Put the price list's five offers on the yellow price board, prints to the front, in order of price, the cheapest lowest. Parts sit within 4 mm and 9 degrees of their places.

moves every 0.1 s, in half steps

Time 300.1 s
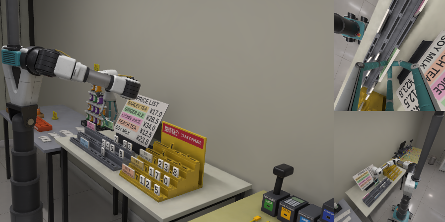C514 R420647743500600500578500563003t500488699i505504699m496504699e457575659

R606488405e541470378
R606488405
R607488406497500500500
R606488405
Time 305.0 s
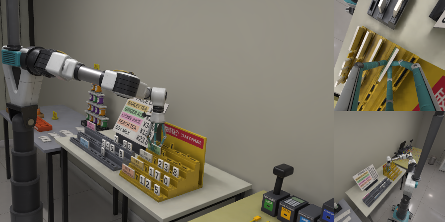C514 R494658679497600500579502562008t500485700i507505699m494505699e460560597

R497476500t500495500i506503500m493503500
R494460501t500493500i509505501m489505500
R484442511t500496499
R469432524t500500499
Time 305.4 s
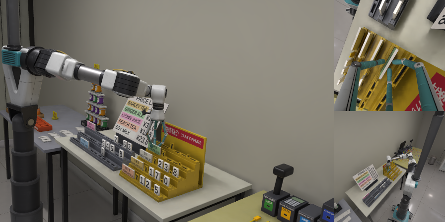C514 R493655679497600501579502562024t500479700i515509699m485509699e460559596

R441440548t500501500i502501500e506490515
R418456568e510500530
R398478583498498499500e514510548
R391494590
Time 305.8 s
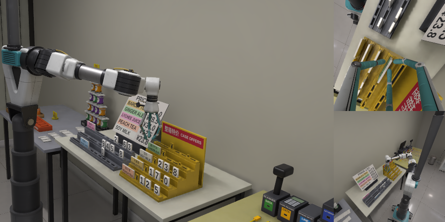C514 R483646688498600501579501562028t500479700i517510700m483510699e461558600

R387504592
R387508592
R387510592501498498500
R387510592
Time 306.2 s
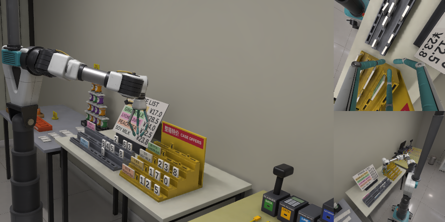C514 R466647703498600500578501562028t500479700i518510700m483510699e463563612

R386512594e502534592
R387512592e499532600
R390514592500500497500
R393518587
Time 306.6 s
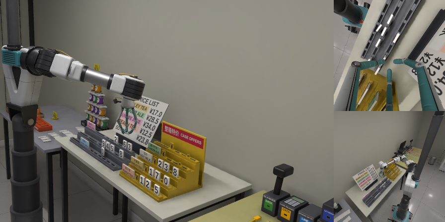C514 R448650718499600500578501563028t500479700i518510700m483510699e464569628

R406524577
R424530560
R451534538
R473532519
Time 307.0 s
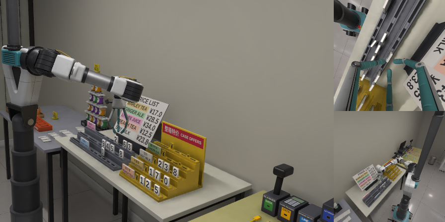C514 R436654729500600499578500563028t500479700i518510700m483510699e461575642

R488522506502498501500
hold
hold
hold
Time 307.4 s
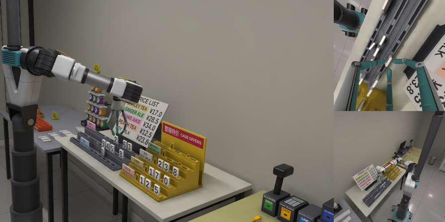C514 R435657730500600500577500563028t500479700i518510700m483510699e460576642

hold
R497508500
R497518500501502498500
R497534500
R496542499t500503500i497498500m502499500
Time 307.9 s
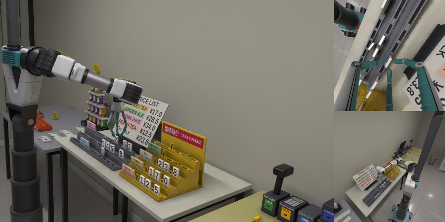C514 R435660730500600500578500563028t500479700i518510700m483510699e460577642

R496538499t500505500i495497500m504498500
R497528500t500505500m504498500
R497516500t500505500i495497500m504497500
Rt500505500i495497500m504497500
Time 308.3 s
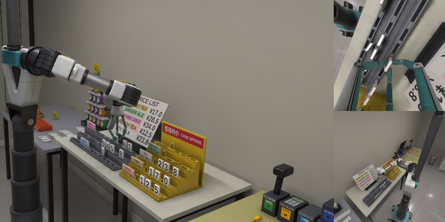C514 R435665730500600500578500563016t500486700i512507700m487508699e459580642

Rt500505500i495497500m504498500
Rt500501500i495497500m504498500
R497496500i500499500m504497500
R497492500m504497499
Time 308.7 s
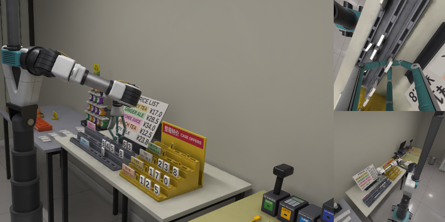C514 R435666730500600500578500563009t500487700i508506700m491506700e459580642

R497480500m505497499e506486499
R498464499t500501499
R500442497m504497500
R503422492t500502499i498498499m500498499
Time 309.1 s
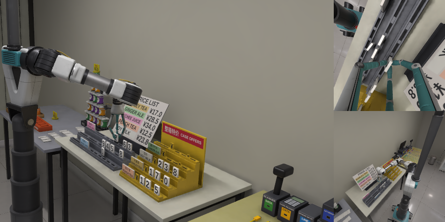C514 R435661730500600500578500563008t500486700i509505700m494505700e460578642

R522408474t500507498i492496497m505496497
R546410452t500511497i488493495m510493495
R572424429t500513496i487492494m513491494
R587444413497500500500i490492495e517448395
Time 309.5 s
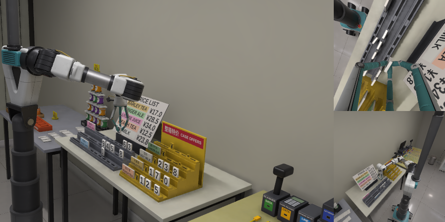C514 R441648724500600501578499563004t500488699i505504699m496504699e463571635

R596460404m512490494e511450390
R598472401
R599478400
R601480401
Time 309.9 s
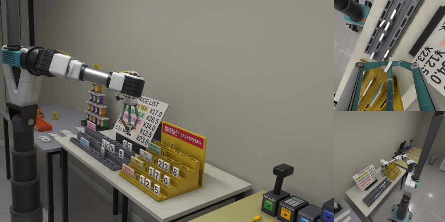C514 R457643709500600500578500563004t500488699i505504699m496504699e464564618

R602480399
R601480401499500502500
R601480398
R602480399
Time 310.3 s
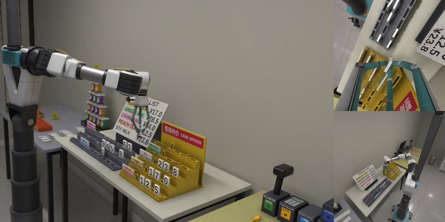C514 R473640693499600500578501563004t500488699i505504699m496504699e462558603

R602480399
R601480401498500499500
R601480401i491492496m511489495
R601480401
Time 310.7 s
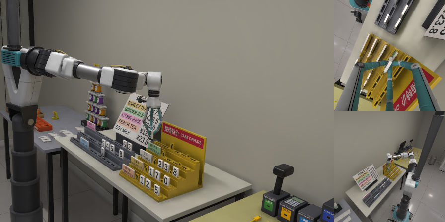C514 R488638679499600500578501563004t500488699i505504699m496504699e459554592

R601484398
R599492400
R593514405
R583538418
